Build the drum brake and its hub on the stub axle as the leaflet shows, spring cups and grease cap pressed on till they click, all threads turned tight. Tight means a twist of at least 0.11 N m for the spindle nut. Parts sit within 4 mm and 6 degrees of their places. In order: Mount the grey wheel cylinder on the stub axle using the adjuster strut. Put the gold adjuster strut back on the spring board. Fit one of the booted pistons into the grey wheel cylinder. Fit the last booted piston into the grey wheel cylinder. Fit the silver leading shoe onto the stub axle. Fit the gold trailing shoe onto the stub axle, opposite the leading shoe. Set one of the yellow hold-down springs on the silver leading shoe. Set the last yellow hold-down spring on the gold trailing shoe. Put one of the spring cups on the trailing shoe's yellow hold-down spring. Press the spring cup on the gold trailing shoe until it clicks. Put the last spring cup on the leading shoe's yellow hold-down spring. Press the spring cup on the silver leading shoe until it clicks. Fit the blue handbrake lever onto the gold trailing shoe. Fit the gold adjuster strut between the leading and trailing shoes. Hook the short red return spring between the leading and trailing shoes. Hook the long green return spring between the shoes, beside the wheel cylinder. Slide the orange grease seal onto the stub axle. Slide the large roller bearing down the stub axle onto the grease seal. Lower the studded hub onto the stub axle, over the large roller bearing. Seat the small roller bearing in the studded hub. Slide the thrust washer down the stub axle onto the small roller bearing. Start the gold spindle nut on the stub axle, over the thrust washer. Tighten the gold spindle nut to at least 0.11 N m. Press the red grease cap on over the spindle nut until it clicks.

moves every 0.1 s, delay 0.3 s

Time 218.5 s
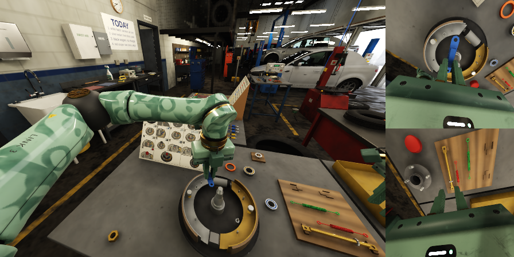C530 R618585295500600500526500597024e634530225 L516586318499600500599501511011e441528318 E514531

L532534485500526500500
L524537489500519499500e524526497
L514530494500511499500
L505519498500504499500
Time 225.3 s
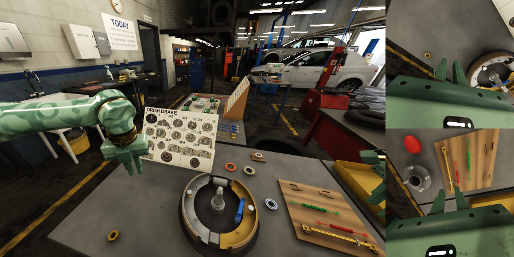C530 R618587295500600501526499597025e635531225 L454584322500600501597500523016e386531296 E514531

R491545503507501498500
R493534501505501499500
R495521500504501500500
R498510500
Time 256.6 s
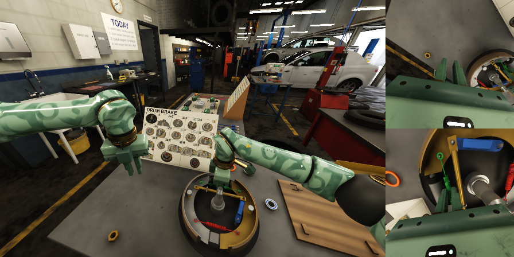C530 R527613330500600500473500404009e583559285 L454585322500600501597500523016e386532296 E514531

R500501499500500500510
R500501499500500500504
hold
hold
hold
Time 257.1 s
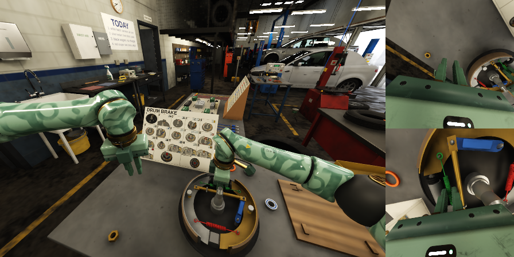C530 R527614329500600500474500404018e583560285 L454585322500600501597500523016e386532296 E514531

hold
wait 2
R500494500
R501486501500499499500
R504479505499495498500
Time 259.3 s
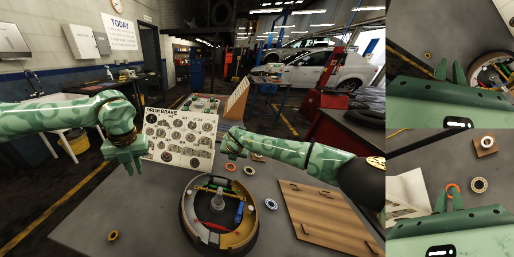C530 R551612372518584551595499468013e581550287 L454585322500600501597500523016e386532296 E514531

hold
hold
R500504500500500500540
R500509500500500500540
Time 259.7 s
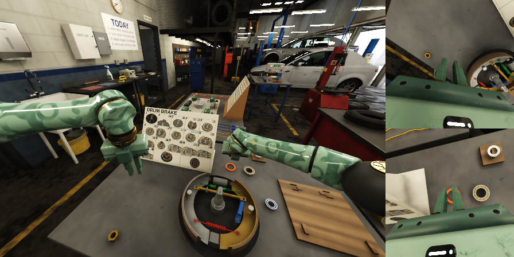C530 R552612374514582555597499475013e583552286 L454585322500600501597500523016e386532296 E514531

R500511499500500500540
R500509499500500500527
R500505499
hold
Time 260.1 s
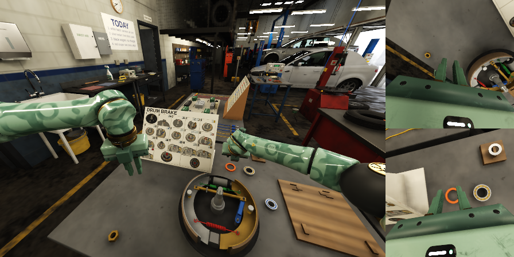C530 R552614374514582556597500475047e583553286 L454585322500600501597500523016e386532296 E514531

hold
hold
hold
hold
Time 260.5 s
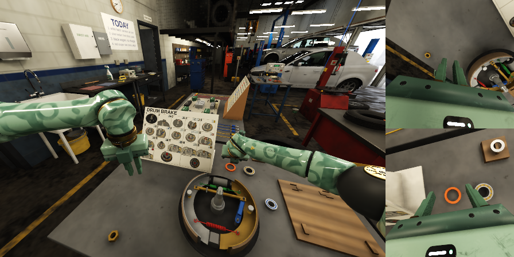C530 R552617374514582555597500475074e583555286 L454585322500600501597500523016e386532296 E514531

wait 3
R500512499
R500524499
R500527498
R500523499
R500517499
R500512499
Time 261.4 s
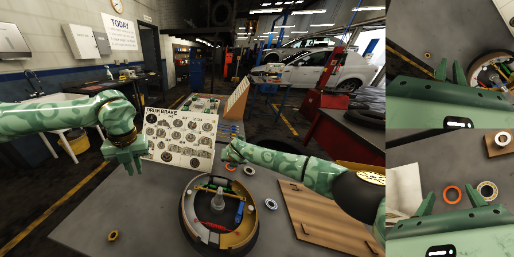C530 R552624374514582555597500475074e582558286 L454585322500600501597500523016e386532296 E514531

hold
R500501499
hold
hold
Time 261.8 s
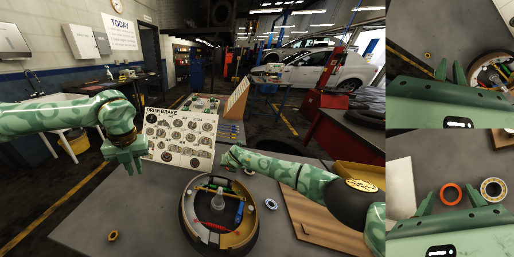C530 R552631374515582555597500475074e580563285 L454585322500600501597500523016e386532296 E514531

R500500500500500500471
hold
hold
R500499499
hold
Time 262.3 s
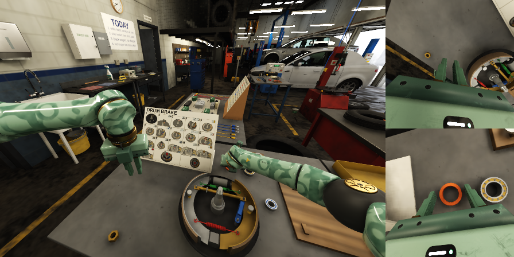C530 R552631374515582555597500475054e580563285 L454585322500600501597500523016e386532296 E514531

hold
R500499500500500500490
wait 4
R500495499
R500490499
R500488499
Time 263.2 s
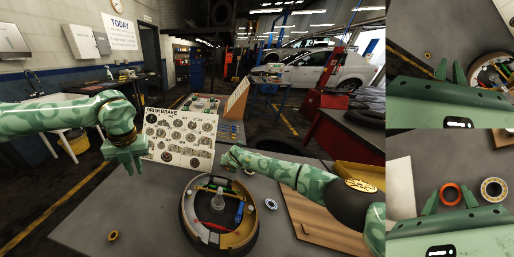C530 R552631374514582555597500475052e579563285 L454585322500600501597500523016e386532296 E514531

R500488500
R500493500
hold
hold
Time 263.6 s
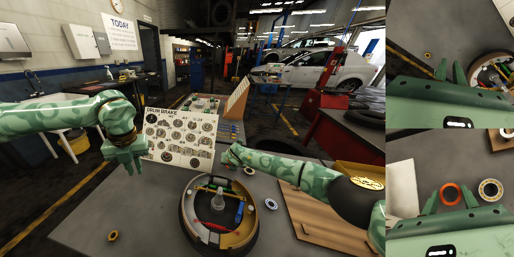C530 R552627374514582555597500475052e581561285 L454585322500600501597500523016e386532296 E514531

R499493496500501500500
R496485491500502500500
R491475480500503500500
R486468469500504500500
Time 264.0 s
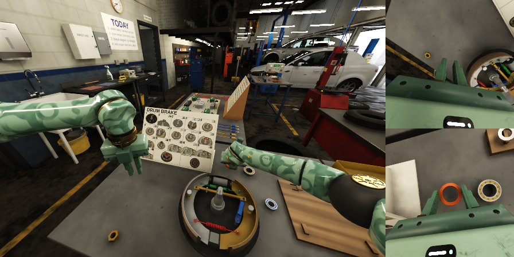C530 R552626374515582555597500475052e581560286 L454585322500600501597500523016e386532295 E514531

R483464462500505500500
R480462458499506500500
R479462456499507500500
R479463455499507500500
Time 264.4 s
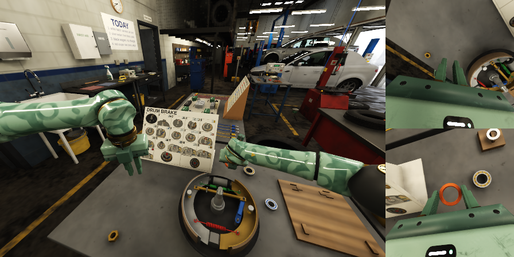C530 R547614364517581555596500470052e586553285 L454585322500600500597500523016e386532296 E514531

R479463454499506500500
R478464454499507500500
R477468453499507500500
R477474453499507499500
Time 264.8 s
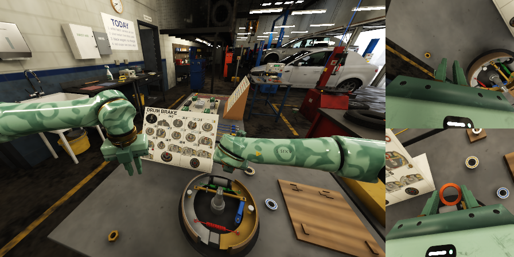C530 R538598344522582554592501462052e589539284 L454585322500600500597500523016e386532296 E514531

R480486457499506499500
R483498463499505500500
R489506477e485496504
R494509488500502500500e490497502
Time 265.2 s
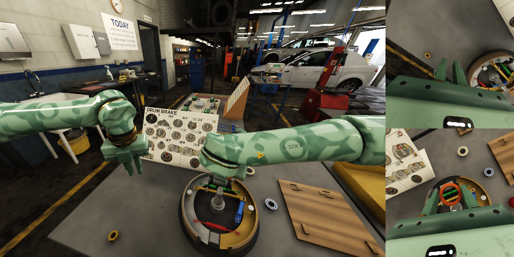C530 R528585324527581551588500453052e583526284 L454585322500600500597500523016e386532296 E514531

R498506495e495499501
R499502498
hold
hold
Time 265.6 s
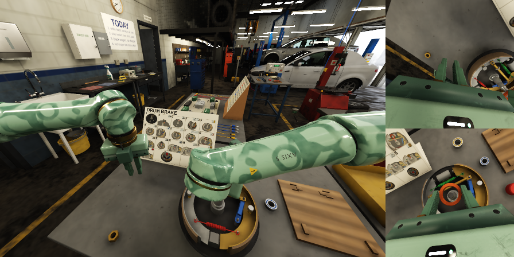C530 R524588316529582550586500449052e577524285 L454585322500600501597500523016e386532296 E514531

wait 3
R500500500
R499502500
R499506500
R500510500
R500513499e497504502
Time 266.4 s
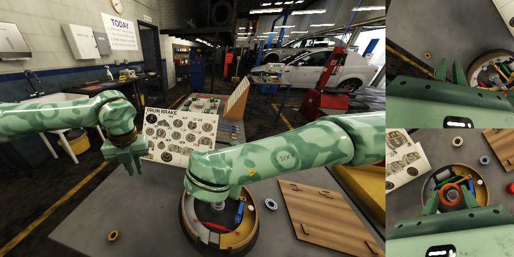C530 R524588316529582550586500449052e577524285 L454585322500600501597500523016e386532296 E514531

R500515499e496500501
R500518499e497504502
R499520499e497509503
R499522499e495511504
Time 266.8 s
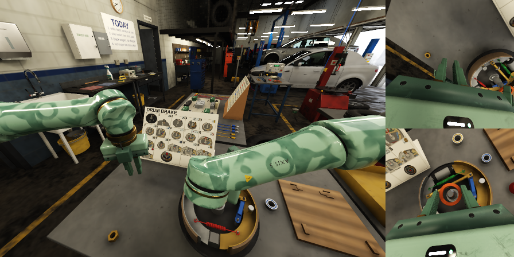C530 R524593315529582550586500449052e575525286 L454584322500600500597500523016e386531295 E514531

R500522499e494507503
R500521499e495508503
R500519499e496508502
R500516499e498510502
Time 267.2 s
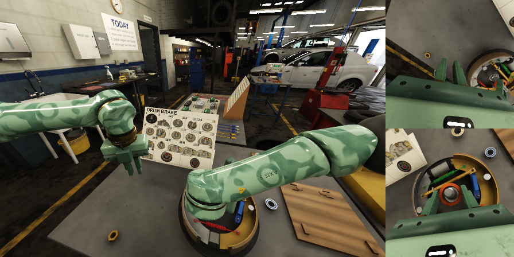C530 R523602315529582550586500449052e573528287 L454584322500600500597500523016e386531296 E514531

R500510499
R500506498
hold
hold
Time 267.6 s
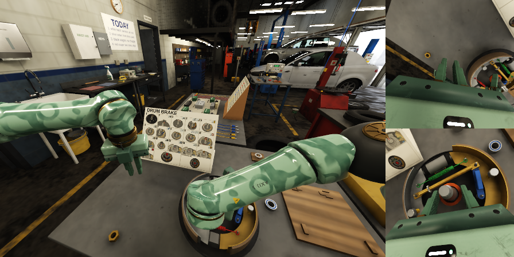C530 R524611316530582550586500449052e571533289 L454585322500600501597500523016e386531296 E514531

R499500499499500500510
R499500499499500500508
hold
hold
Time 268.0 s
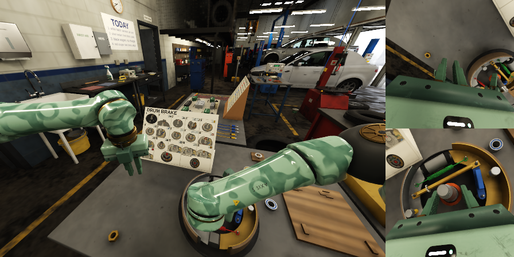C530 R524611316530582550586500449053e571534289 L454585322500600501597500523016e386532296 E514531

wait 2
R500493499
R501485500
R505475504
R510467510
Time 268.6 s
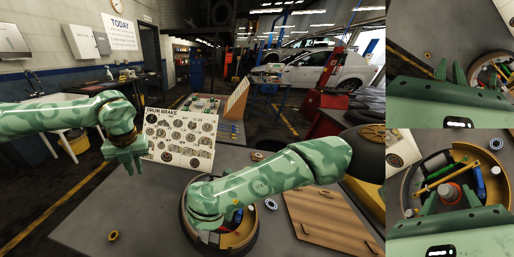C530 R523611315529582549586500449060e571534289 L454585322500600501597500523016e386532296 E514531

R520470520
R529479529
R536491535
R538504538
